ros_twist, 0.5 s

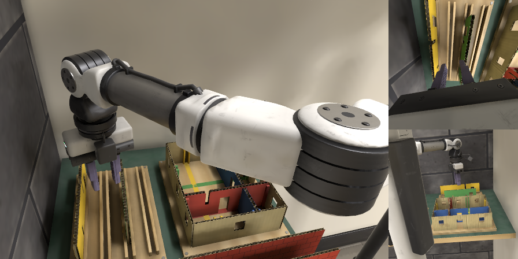R 827 114 110, -1 -1 -100, -72 -69 1, 30. Base. Camera 595 505 521, 13 -83 -55, -98 -20 6

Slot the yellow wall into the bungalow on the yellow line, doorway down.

twist: {linear: {x: 0.098, y: 0.028, z: -0.011}, angular: {x: 0.00, y: -0.01, z: -0.52}}
gripper: {position: 0.030}
cmd_vel: {linear: {x: 0.000, y: 0.000}, angular: {z: 0.000}}
